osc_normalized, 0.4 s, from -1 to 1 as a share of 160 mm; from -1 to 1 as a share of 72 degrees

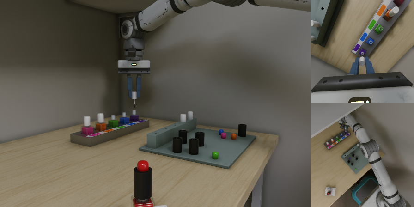R 781 -194 119, -1 0 -100, 80 60 -1, 17. Camera 239 583 225, 50 -85 -14, -86 -51 1

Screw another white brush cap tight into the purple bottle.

[0.008, -0.001, -0.125, 0.000, 0.000, 0.000, 1.00]
